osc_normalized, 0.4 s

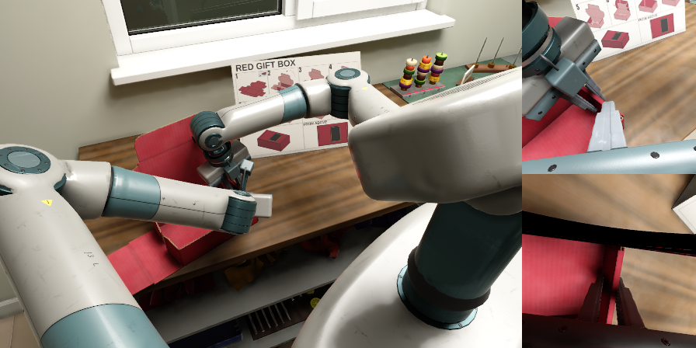R 590 -208 36, -3 -27 -96, -9 -96 27, 21. L 529 -190 87, 51 -58 -63, -75 -66 0, 0. Base. Camera 35 236 751, 54 -51 -67, -69 -72 0

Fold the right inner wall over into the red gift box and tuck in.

[0.000, -0.001, -0.002, 0.000, 0.000, 0.000, 0.37, 0.002, 0.000, -0.002, 0.000, 0.000, 0.000, 1.00, 0.000, 0.000, 0.000]
